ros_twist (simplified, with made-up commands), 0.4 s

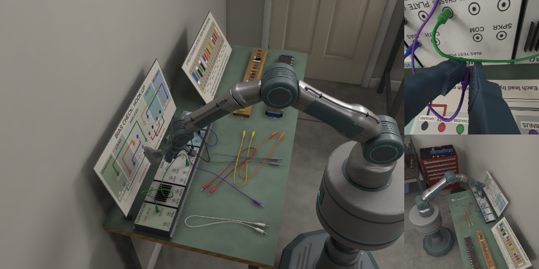R 768 115 117, 37 -12 -92, 35 94 1, 10. Base. Camera 252 995 1328, 26 -63 -73, -94 -33 -5

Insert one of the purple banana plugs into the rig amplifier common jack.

twist: {linear: {x: -0.052, y: 0.030, z: -0.053}, angular: {x: 0.00, y: 0.01, z: 0.02}}
gripper: {position: 0.000}
cmd_vel: {linear: {x: 0.000, y: 0.000}, angular: {z: 0.000}}
